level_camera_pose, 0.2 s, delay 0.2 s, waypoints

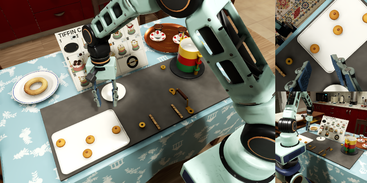R -134 650 508, 0 98 -18, -100 0 1, 49. Base. Camera 829, -2 76 65, 100 2 0
R466663377500598482400500501049 B500500500

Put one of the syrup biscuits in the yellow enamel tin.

R449671360499598482400500501049
